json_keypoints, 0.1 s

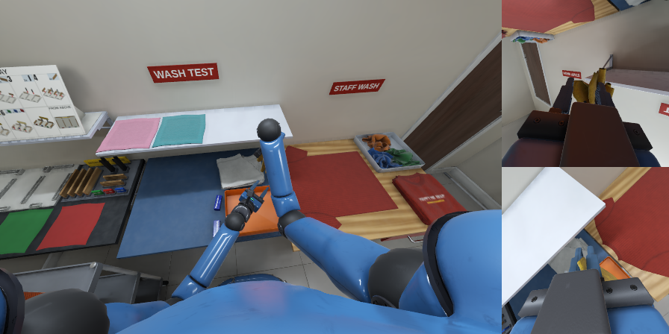R 657 -168 1249, 62 -26 -74, -52 -85 -14, 10. L 513 -102 1078, 78 -59 -21, 62 74 24, 43. Base. Head -6 52. Camera 105 -8 1761, 61 -7 -79, -11 -99 0
{"right": {"points": [582.3, -136.8, 1336.9, 664.8, -155.7, 1250.6, 649.5, -180.7, 1246.5]}, "left": {"points": [419.5, -31.8, 1102.8, 533.2, -78.5, 1085.8, 493.8, -125.7, 1070.3]}, "base": [0.0, 0.0, 0.000], "head": [-0.106, 0.906]}

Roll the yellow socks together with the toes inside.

{"right": {"points": [582.2, -136.9, 1337.0, 663.6, -157.5, 1250.4, 650.6, -178.8, 1246.9]}, "left": {"points": [420.5, -33.6, 1104.9, 535.1, -79.4, 1088.5, 493.9, -129.0, 1072.8]}, "base": [0.2, 0.0, 0.000], "head": [-0.105, 0.908]}
